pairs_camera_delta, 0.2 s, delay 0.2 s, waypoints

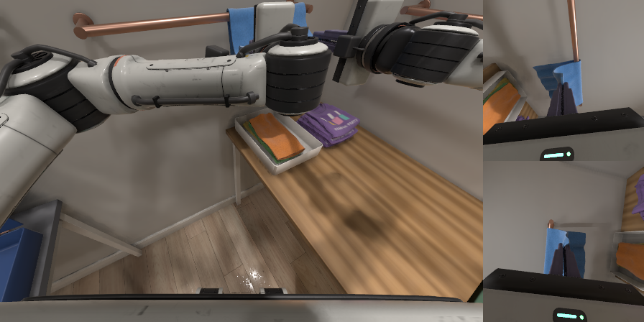R 195 -308 409, -23 -65 73, 2 74 67, 4. L 31 -257 368, -10 -65 75, -2 -75 -66, 3. Base. Head 0 50. Camera 1280, 0 -64 -77

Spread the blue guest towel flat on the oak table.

R: position x=+11 y=+9 z=-38 rotation rx=-5.0 ry=+1.3 rz=+0.8 grip=-4 | L: position x=+7 y=+1 z=-32 rotation rx=-8.4 ry=+3.8 rz=+2.5 grip=-2 | base forward=+0 left=+0 turn_left=+0.0
